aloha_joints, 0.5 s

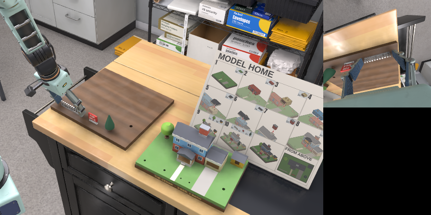R joints -19 20 19 136 -57 14 71, 374 231 39, 29 11 -95, -34 94 1, 103. Torso joints 420. Base. Camera 53 -676 865, 47 58 -66, 81 -59 6
[-0.339, 0.354, 0.338, 2.368, -0.988, 0.237, 1.233, 0.74, 0.420, 0.000, 0.000, 0.000]

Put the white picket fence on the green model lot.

[-0.338, 0.354, 0.338, 2.367, -0.988, 0.237, 1.232, 0.57, 0.419, 0.000, 0.000, 0.000]
